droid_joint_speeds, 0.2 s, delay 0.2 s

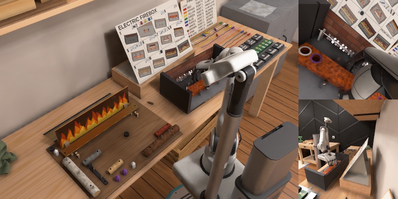R joints 44 12 113 35 44 -96, 534 -295 54, 1 -3 -100, 99 12 0, 68, tips 21 22 177, 34 111 178, 9 111 178, -14 58 90, -30 56 82. Torso joints 411. Base. Camera -446 726 1199, 61 -40 -68, -54 -84 0

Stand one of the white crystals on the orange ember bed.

[0.00, -0.12, -0.15, -0.32, 0.26, 0.24, 0.50, 0.000, 0.000, 0.000, 0.000, 0.000, 0.000, 0.000, 0.000, 0.000, 0.000, 0.000, 0.000, 0.005, -0.001, 0.002, 0.000, 0.000, 0.000, 0.00]
